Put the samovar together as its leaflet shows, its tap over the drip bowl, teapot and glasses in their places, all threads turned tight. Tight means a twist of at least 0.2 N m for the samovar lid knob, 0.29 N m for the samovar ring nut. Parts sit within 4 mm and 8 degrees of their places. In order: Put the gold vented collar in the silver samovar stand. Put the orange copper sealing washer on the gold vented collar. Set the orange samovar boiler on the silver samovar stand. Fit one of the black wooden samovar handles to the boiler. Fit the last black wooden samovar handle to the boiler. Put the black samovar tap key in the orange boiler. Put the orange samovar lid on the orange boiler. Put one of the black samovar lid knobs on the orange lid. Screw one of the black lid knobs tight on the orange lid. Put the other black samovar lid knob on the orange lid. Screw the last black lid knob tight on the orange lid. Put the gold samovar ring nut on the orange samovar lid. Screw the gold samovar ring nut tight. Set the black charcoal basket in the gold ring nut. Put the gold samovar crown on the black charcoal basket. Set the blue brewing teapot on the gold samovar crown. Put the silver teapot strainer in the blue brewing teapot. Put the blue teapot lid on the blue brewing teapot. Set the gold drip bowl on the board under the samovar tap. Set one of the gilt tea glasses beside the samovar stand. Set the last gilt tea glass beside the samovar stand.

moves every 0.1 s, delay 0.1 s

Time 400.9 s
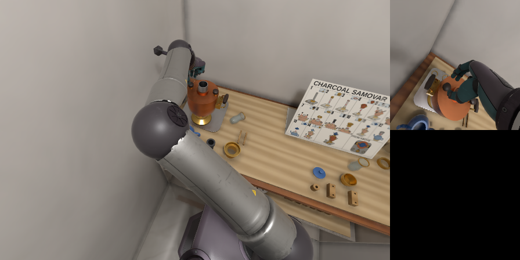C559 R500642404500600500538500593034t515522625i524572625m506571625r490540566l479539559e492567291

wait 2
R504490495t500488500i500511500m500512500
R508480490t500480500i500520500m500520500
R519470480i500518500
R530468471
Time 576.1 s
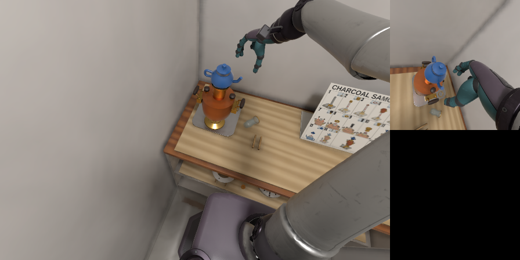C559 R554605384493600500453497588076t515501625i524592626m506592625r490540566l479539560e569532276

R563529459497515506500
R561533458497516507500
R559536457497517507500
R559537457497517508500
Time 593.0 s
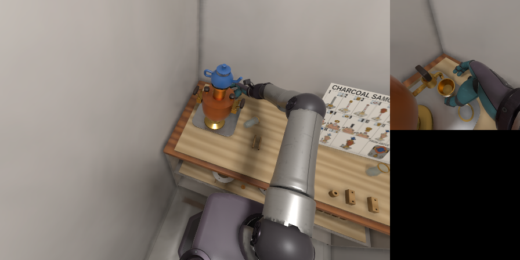C559 R551694424434575494493503600072t515503625i524591626m506590625r490540566l479539559e584603330

hold
hold
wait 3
R510495493500501500500t500504500i500496500m500495500
R520491487500502500500
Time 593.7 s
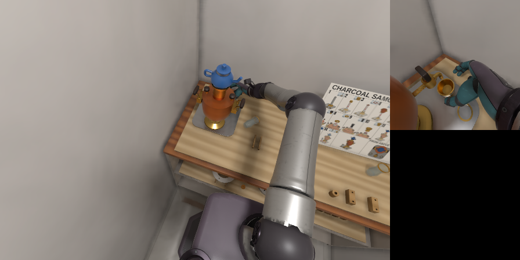C559 R551694424434575494493503600072t515503625i524591626m506590625r490540566l479539559e584603330

R536486477501504499500i500496500m500495500
R546483469501506499500t500503500i500497500
R556480462500508498500t500503500m500498500
R561479457500510498500i500498500m500499500
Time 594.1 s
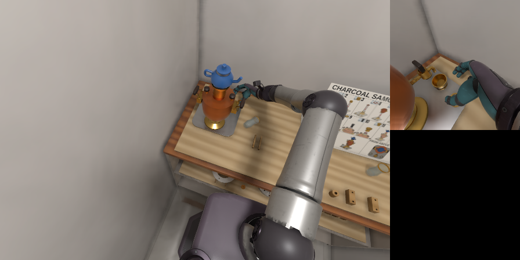C559 R563690417435576498499502600062t515508625i524586626m506585625r490540566l479539559e591596325

R564479454500511498500t500504500i500498500m500497500e535462462
R564480452500513498500t500499500i501500500m499500500
R563480452500514498500t500499500i501500500m500501500
R563480452499515497500t500499500i500501500
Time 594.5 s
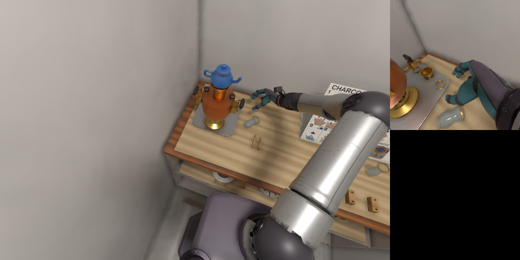C559 R585683403437578507513502599059t515510625i524584626m506583625r490540566l479539559e604583313

R563480451499515497500i499500500
R563481451499516497500
R563482451499516497500e514474457
R563483452499517497500e510476459
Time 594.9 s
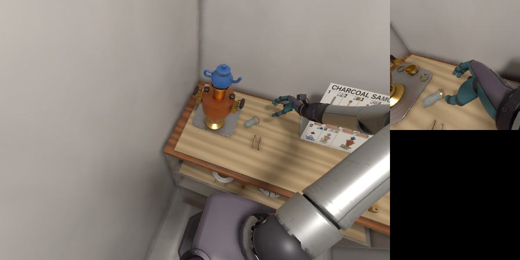C559 R607677388442580517531502595060t515509625i523585626m506584625r490540566l479539559e613572297

R563485452499517497500e508479462
R563487451499518497500e507482463
R564490451499518497500
R564494452498518497500
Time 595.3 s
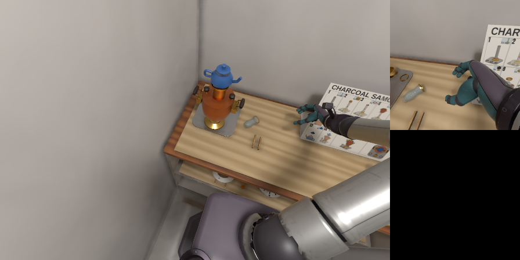C559 R629672373450582528550501587060t515509625i523585626m506584625r490540566l479539559e616565284

R565498453498518497500
R565501454498517497500
R566502454498517497500
R566504455498517497500
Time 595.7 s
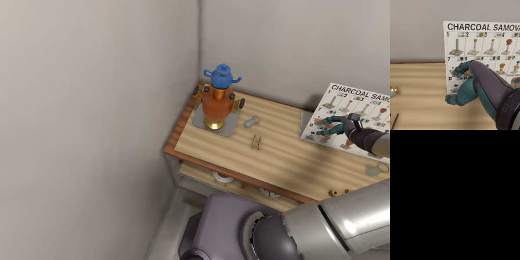C559 R651671358459584536566501575060t515509625i523585626m506584625r490540566l479539559e619563274

R566506455498517497500
R565508456498516498500
R566508456498515498500e511514494
R566509456498514498500
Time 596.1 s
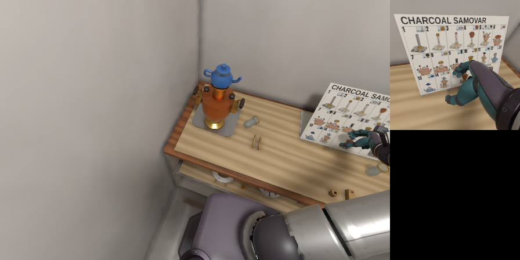C559 R674674344469586541580500561060t515509625i523584626m506585625r490540566l479539559e623565268

R566510457498513498500
R565512457498512498500
R561513460498511498500
R554514464498509498500
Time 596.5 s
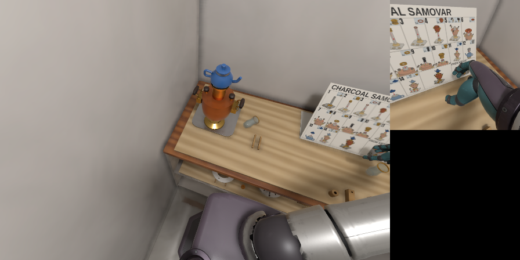C559 R697678330476587543588500548060t515509625i523584626m506585625r490540566l479539559e627572267

R542514472499506499500
R530514480499504499500
R517509489
hold
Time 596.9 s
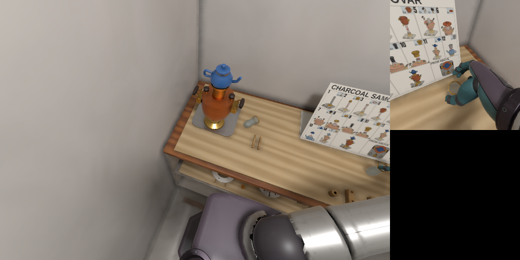C559 R712683321480588543591500542060t515509625i523584626m506585625r490540566l479539559e632582267

R501500498
hold
R499499499
hold
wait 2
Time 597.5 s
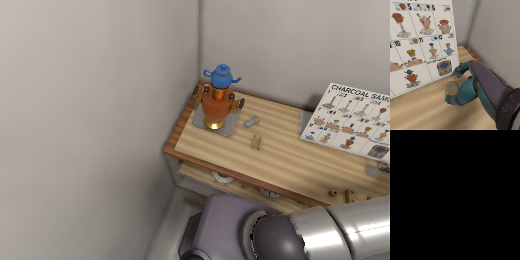C559 R713684320481588543591500541060t515509625i523584626m506585625r490540566l479539559e633584266

hold
R497499500
hold
hold
hold
R499499500
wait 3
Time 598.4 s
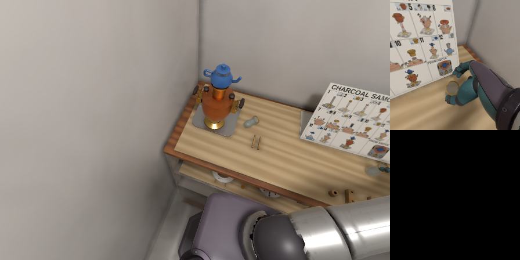C559 R713684321481588543591500541060t515509625i523584626m506585625r490540566l479539559e633584266

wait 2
R499503499500501500500
R499507498
R499513498
R499516499
R499517499
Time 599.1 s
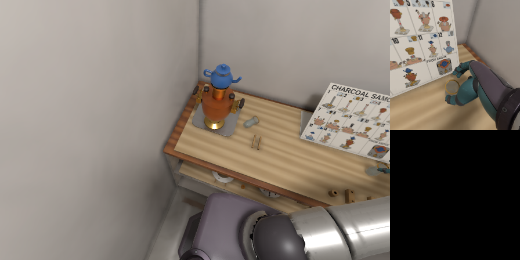C559 R713687320481588543591500541060t515509625i523584626m506585625r490540566l479539559e633585266

R499514499
R499508499
hold
hold
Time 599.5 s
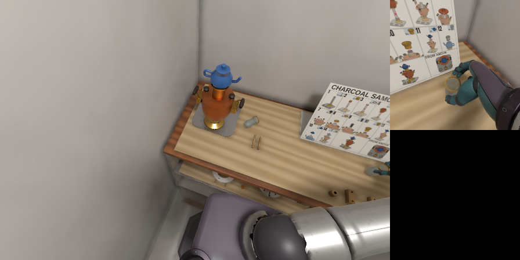C559 R713691320481588543591500541060t515509625i523584626m506585625r490540566l479539559e635589265

R499499500
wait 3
Rt500504500i500495500m500495500
hold
Rm500495500
Rt500504500i500495500m500495500
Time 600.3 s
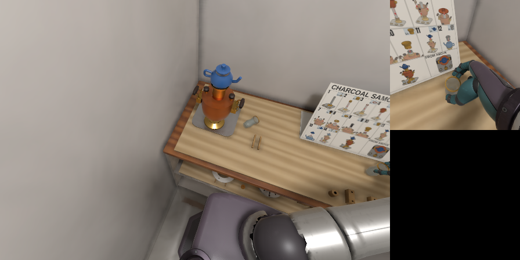C559 R713692320481588543591500541053t515512625i523580626m506580625r490540566l479539559e635589266

Rt500504500i500495500m500495500
Rt500504500i500495500m500495500
Rt500504500i500495500m500495500
Rt500504500i500495500m500495500
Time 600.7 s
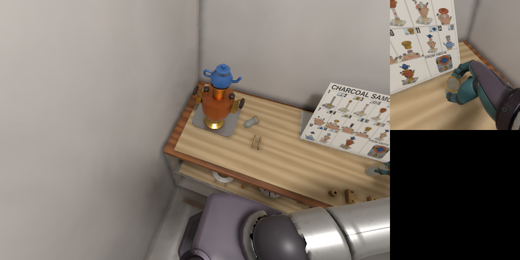C559 R713692320481588543591500541043t515516625i523575626m506575625r490540566l479539559e635589266

Rt500505500i500495500m500495500
Rt500500499i500499500m500495500
Rt500502500i500498500m500499500
Rt500507499i500496499m500498499r500500499
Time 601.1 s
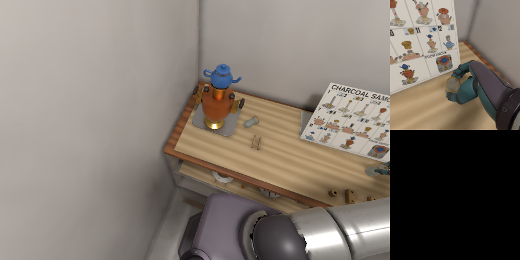C559 R713691320481588543591500541039t515517625i523572626m506570626r490540566l479539559e635589266

Rt501513499i500495499m500497499r500500497l500500498
Rt501514497i500494498m500496498l501500497
R499496500t501513498r500500497
R499492500i499492498m500494498r500500497l501501497
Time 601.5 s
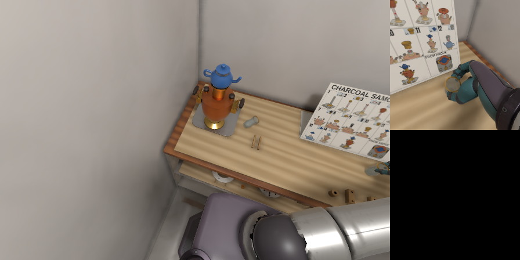C559 R713692320481588543591500541036t515520624i524572625m506571625r490540563l479539557e635589266

R499487499t501512498
R499484499r500500497l500500498
R499486499i499492499r500500497l500500498
hold
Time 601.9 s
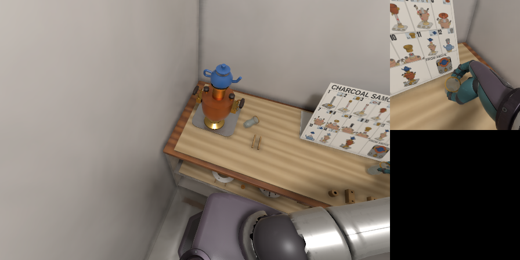C559 R713688320481588543591500540036t515520624i524572625m506570625r491540560l479539554e634587266

hold
Rt502513498r499501498l500501498
hold
hold
hold
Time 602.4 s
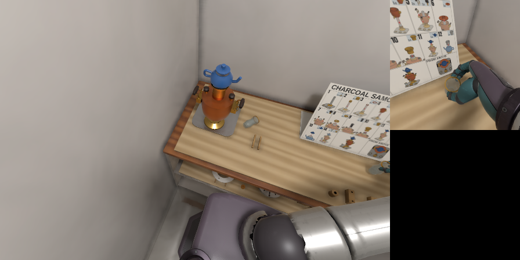C559 R713687320481588543591500541036t515519624i524572625m506570625r490541557l479540552e633586266

Rr500502499l500501499
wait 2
R490495506500499500500e497493504
R480491513500497500500e494486505
R466487524500494500500e490477506
R455484531500491500500e487473506
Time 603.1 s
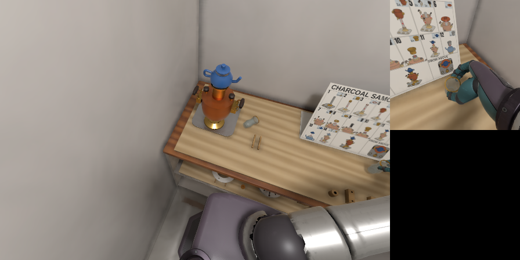C559 R710686322480588543591500542036t515519624i524572625m506570625r490543556l478542551e633584267

R445483539500488500500e485471508
R438483542500485500500e484472510
R435483544500482500500e484475512
R434484545500480500500e484478514
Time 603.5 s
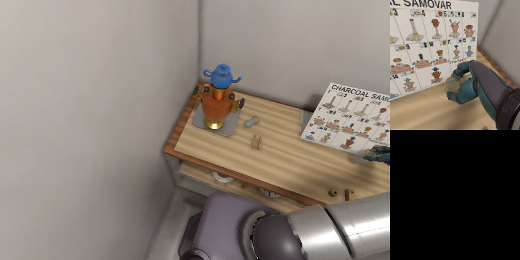C559 R694681333476588540585500552036t515519624i524572625m506570625r490543556l478542551e628574269

R434484545500479500500e484481516
R434485545500478500500e484484519
R433485544500477500500e483486521
R432487544500476500500
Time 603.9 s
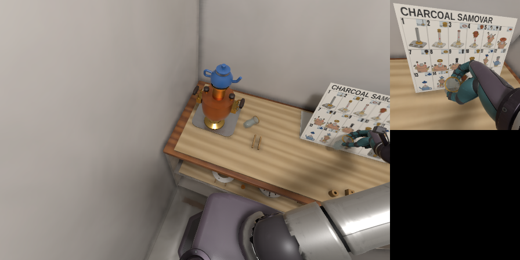C559 R672676348467589533571500571036t515519624i524572625m506570625r490543556l478542551e623567273

R432488543500475501500
R432490542500475501500
R432493544500476500500
R433497546500476500500
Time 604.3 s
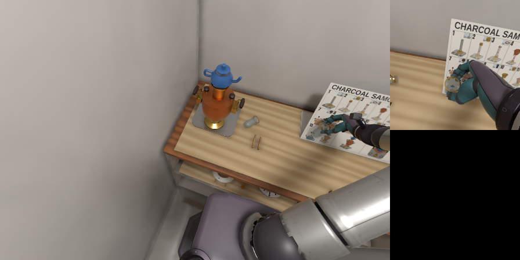C559 R649672362459588522548500588036t515519624i524572625m506570625r490543556l478542551e617564281

R437501551500477500500
R440503555500477500500
R443504558500478500500e481521548
R444504560500479500500
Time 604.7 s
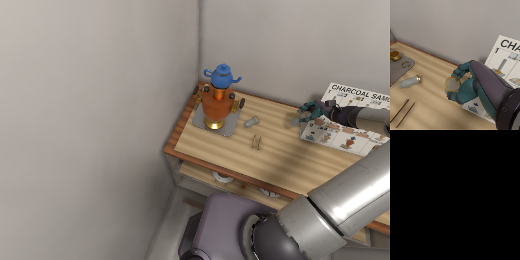C559 R627672378455589510522501597036t515519624i524572625m506570625r490543556l478542551e612566292

R445503561500481500500
R447503560500483500500
R450502556500485500500
R455502550500488499500
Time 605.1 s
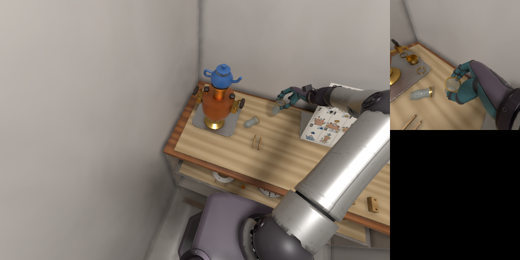C559 R608673398453589499499501600036t515519624i524572625m506570625r490543556l478542551e605575308

R463502540500492499500
R471502529501495500500
R482502517501497500500
hold
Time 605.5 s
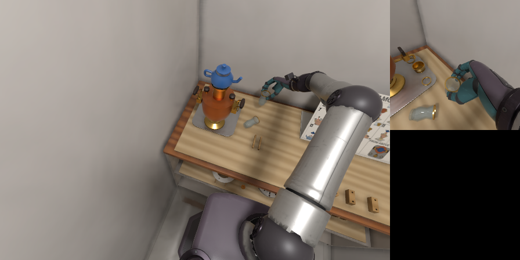C559 R595674412455589493487502599036t515519624i524572625m506570625r490543556l478542551e597584318

hold
hold
hold
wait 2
R501499498
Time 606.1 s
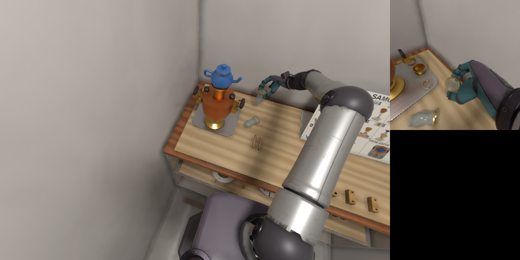C559 R593675415455589493486501599036t515519624i524572625m506570625r490543556l478542551e596586320

hold
hold
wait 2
Re507504497
Re516507492
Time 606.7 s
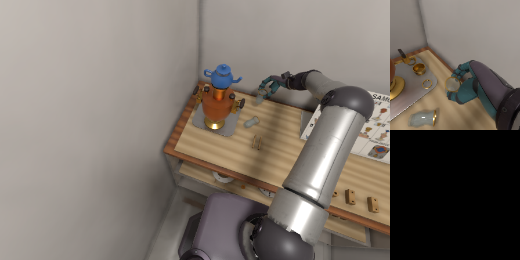C559 R593675414455589493486501599036t515519624i524572625m506570625r490543556l478542551e596586320

Re524511488
Re525513487
Re524515488
Re523517488
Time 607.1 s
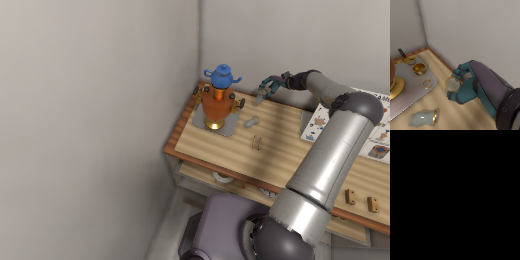C559 R593675414455589493486501599036t515519624i524572625m506570625r490543556l478542551e603588316

Re523519487
Re521520488
Re520522487
Re518524489
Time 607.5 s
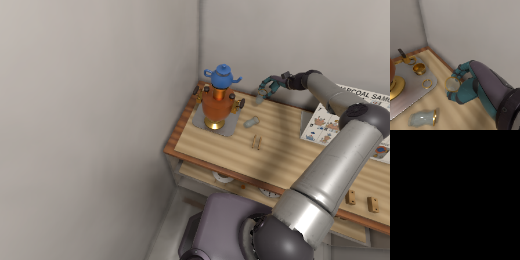C559 R593675414455589493486501599036t515519624i524572625m506570625r490543556l478542551e610593312

Re516525490
Re514526492
Re513527490
Re512530491
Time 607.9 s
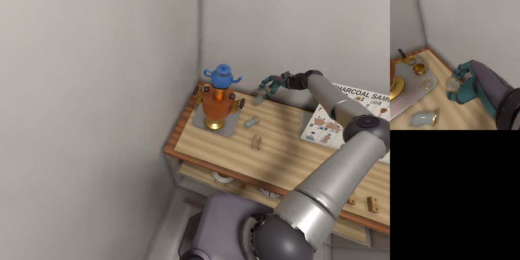C559 R593675414455589493486501599036t515519624i524572625m506570625r490543556l478542551e616601308

Re510532493
R500499499
Re503517498
hold
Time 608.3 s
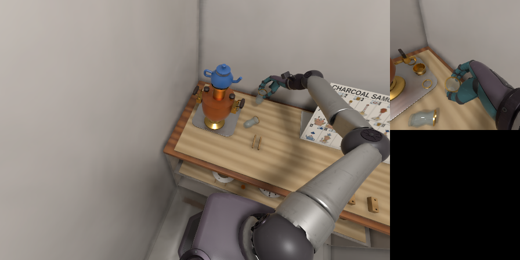C559 R593675414455589493486501599036t515519624i524572625m506570625r490543556l478542551e620610305

hold
hold
hold
R493498502500499500500
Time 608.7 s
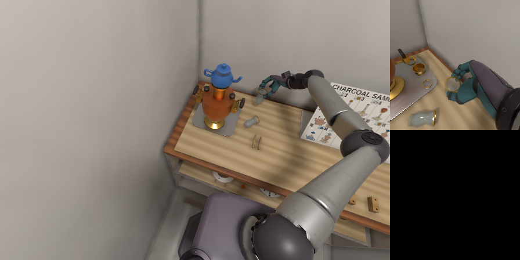C559 R593674414455589493486501599036t515519624i524572625m506570625r490543556l478542551e620612304

R485498506499498500500
R473498512
R465498518500498500500
R458498523500498500500
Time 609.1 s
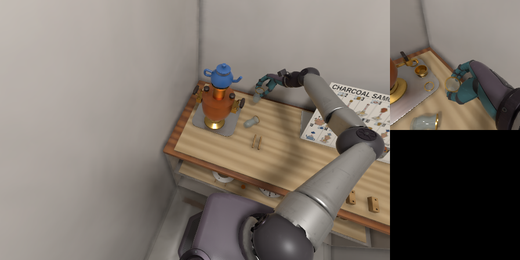C559 R587674417455589491484502599036t515519624i524572625m506570625r490543556l478542551e618611307

R455499526
R453500527500498500500
R452500527
R452500527501498500500
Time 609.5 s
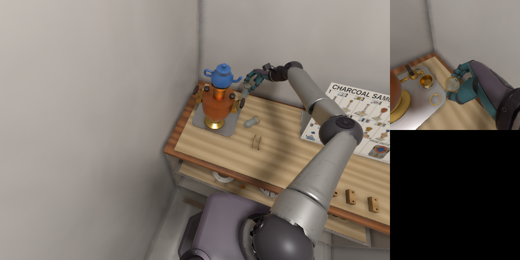C559 R572674426455589490482502598036t515519624i524572625m506570625r490543556l478542551e609612316

R451501525501498500500
R452502523500497500500
R453502519500497500500e456513525
R456502516500496500500e457513519
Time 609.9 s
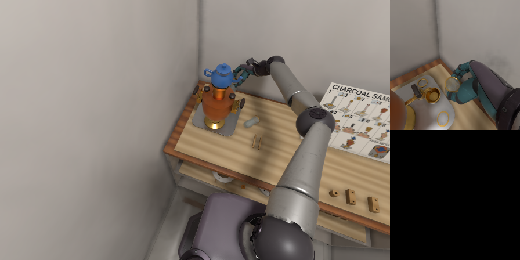C559 R556675434455589488479502598036t515519624i524572625m506570625r490543556l478542551e595614325

R458503511501496500500e462511517
R460504506501495500500e467509512
R462503501501495500500e474507510
R466505495500494500500e481507507
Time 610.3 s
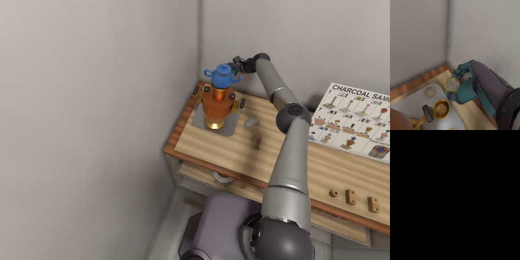C559 R542676438456589487474502597036t515519624i524572625m506570625r490543556l478542551e583618331

R470506492500493500500
R473506489500493500500
R477507487500494500500
R480508486500494500500
